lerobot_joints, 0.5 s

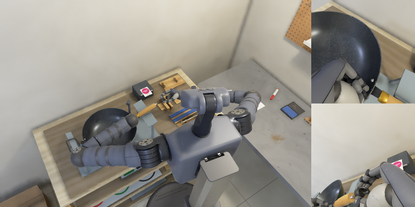R joints 54 51 -85 102 25 12 119, 506 -35 238, -16 97 -19, 99 16 2, 16, tips 15 31 124, 24 62 126, 6 62 125, -10 42 56, -22 41 51. L joints 52 61 -75 134 34 -80 153, 457 190 191, 34 -57 -75, -44 -80 41, 0, tips 21 -44 80, 17 -49 125, 6 -44 74, -10 -40 66, -22 -39 60. Torso joints 772. Base. Camera -412 401 1478, 57 -24 -78, -36 -93 2
{"right_j1.pos": 53.6, "right_j2.pos": 51.4, "right_j3.pos": -85.0, "right_j4.pos": 102.4, "right_j5.pos": 24.7, "right_j6.pos": 12.1, "right_j7.pos": 118.5, "right_grip.pos": 17, "right_thumb_x.pos": 14.9, "right_thumb_y.pos": 30.8, "right_thumb_z.pos": 124.2, "right_index_x.pos": 23.6, "right_index_y.pos": 62.2, "right_index_z.pos": 125.6, "right_middle_x.pos": 6.4, "right_middle_y.pos": 62.2, "right_middle_z.pos": 124.8, "right_ring_x.pos": -9.9, "right_ring_y.pos": 41.9, "right_ring_z.pos": 56.3, "right_little_x.pos": -21.8, "right_little_y.pos": 41.1, "right_little_z.pos": 51.2, "left_j1.pos": 52.2, "left_j2.pos": 61.4, "left_j3.pos": -74.9, "left_j4.pos": 133.6, "left_j5.pos": 33.5, "left_j6.pos": -79.7, "left_j7.pos": 152.9, "left_grip.pos": 0, "left_thumb_x.pos": 21.0, "left_thumb_y.pos": -44.2, "left_thumb_z.pos": 80.4, "left_index_x.pos": 17.0, "left_index_y.pos": -48.8, "left_index_z.pos": 124.8, "left_middle_x.pos": 6.3, "left_middle_y.pos": -43.6, "left_middle_z.pos": 74.3, "left_ring_x.pos": -9.8, "left_ring_y.pos": -40.1, "left_ring_z.pos": 66.2, "left_little_x.pos": -22.0, "left_little_y.pos": -38.7, "left_little_z.pos": 59.6, "t1.pos": 771.7, "forward.pos": 0.0, "left.pos": 0.0, "turn_left.pos": 0.0}

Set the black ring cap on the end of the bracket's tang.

{"right_j1.pos": 55.0, "right_j2.pos": 49.4, "right_j3.pos": -86.6, "right_j4.pos": 102.5, "right_j5.pos": 24.3, "right_j6.pos": 9.7, "right_j7.pos": 118.7, "right_grip.pos": 2, "right_thumb_x.pos": 17.0, "right_thumb_y.pos": 48.4, "right_thumb_z.pos": 118.7, "right_index_x.pos": 22.1, "right_index_y.pos": 52.8, "right_index_z.pos": 122.7, "right_middle_x.pos": 6.1, "right_middle_y.pos": 55.0, "right_middle_z.pos": 122.1, "right_ring_x.pos": -10.0, "right_ring_y.pos": 42.0, "right_ring_z.pos": 56.0, "right_little_x.pos": -21.5, "right_little_y.pos": 41.1, "right_little_z.pos": 51.2, "left_j1.pos": 52.2, "left_j2.pos": 61.4, "left_j3.pos": -74.9, "left_j4.pos": 133.6, "left_j5.pos": 33.5, "left_j6.pos": -79.7, "left_j7.pos": 152.9, "left_grip.pos": 0, "left_thumb_x.pos": 20.9, "left_thumb_y.pos": -44.3, "left_thumb_z.pos": 80.5, "left_index_x.pos": 17.0, "left_index_y.pos": -47.9, "left_index_z.pos": 124.9, "left_middle_x.pos": 6.3, "left_middle_y.pos": -44.0, "left_middle_z.pos": 74.4, "left_ring_x.pos": -9.8, "left_ring_y.pos": -40.1, "left_ring_z.pos": 66.1, "left_little_x.pos": -22.2, "left_little_y.pos": -39.1, "left_little_z.pos": 60.4, "t1.pos": 771.7, "forward.pos": 0.0, "left.pos": 0.0, "turn_left.pos": 0.0}
